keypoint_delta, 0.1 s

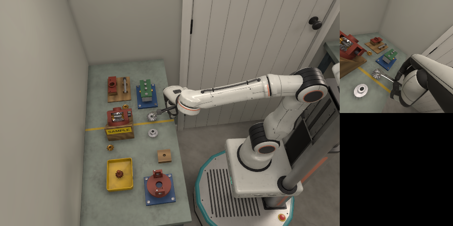R -4 1043 770, -9 99 7, -26 -9 96, 0, tips 25 53 154, 26 80 157, 9 64 90, -15 61 79, -31 59 73. Base. Camera 1147, 0 81 59, 100 0 0

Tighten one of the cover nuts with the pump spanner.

R501501549496499503494497511t500504498i501495497m500500501r500500499l501500501 B500500500
